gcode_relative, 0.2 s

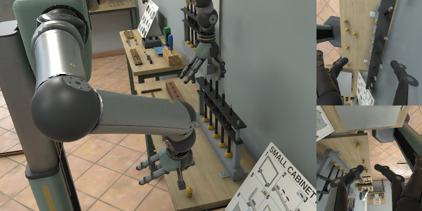R 319 -298 998, 1 51 -86, -100 1 -1, 24, tips 0 -22 145, 23 102 129, 0 20 147, -23 103 129. L 556 60 1122, 1 1 -100, 100 7 1, 105, tips 0 63 146, 23 -102 129, 0 -60 147, -23 -100 131. Base. Camera 178 -1009 1618, 14 87 -48, 98 -20 -8

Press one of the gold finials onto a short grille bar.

T1 G91 G1 X0.0 Y0.0 Z0.0 A0.0 B0.0 C0.0 S24.2
T2 G91 G1 X-21.2 Y7.5 Z-17.7 A-0.4 B-0.1 C2.7 S89.7
T2 M100 (thumb) 0.0 -3.2 -0.8
T2 M100 (middle) 0.0 6.7 -1.0
